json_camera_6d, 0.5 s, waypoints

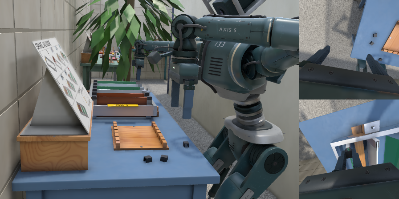R -72 -134 1852, -7 97 22, 16 23 -96, 18. L 82 23 782, -5 98 21, -16 -22 96, 110. Base. Camera 417, 5 -97 -22
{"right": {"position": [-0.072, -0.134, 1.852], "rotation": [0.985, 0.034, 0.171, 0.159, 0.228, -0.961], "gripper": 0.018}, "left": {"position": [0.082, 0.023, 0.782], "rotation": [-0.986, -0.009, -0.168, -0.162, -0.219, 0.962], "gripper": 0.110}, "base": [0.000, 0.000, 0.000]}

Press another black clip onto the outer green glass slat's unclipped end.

{"right": {"position": [-0.074, -0.122, 1.856], "rotation": [0.986, 0.022, 0.168, 0.159, 0.225, -0.961], "gripper": 0.000}, "left": {"position": [0.082, 0.023, 0.782], "rotation": [-0.986, -0.009, -0.168, -0.162, -0.219, 0.962], "gripper": 0.110}, "base": [0.000, 0.000, 0.000]}
